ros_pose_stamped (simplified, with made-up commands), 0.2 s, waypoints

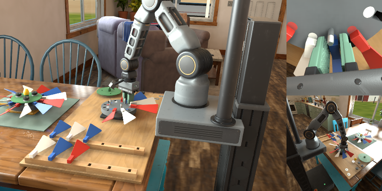R 371 -184 833, 1 0 -100, 87 -50 1, 20. Base. Camera 78 1111 1353, 15 -92 -35, -98 -18 4
pose: {position: {x: 0.3710, y: -0.1836, z: 0.8328}, orientation: {x: 0.866, y: 0.499, z: 0.003, w: 0.002}}
gripper: {position: 0.0197}
base: {forward: 0.0000, left: 0.0000, turn_left: 0.000}

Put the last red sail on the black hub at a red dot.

pose: {position: {x: 0.3711, y: -0.1831, z: 0.8434}, orientation: {x: 0.866, y: 0.499, z: 0.003, w: 0.002}}
gripper: {position: 0.0277}
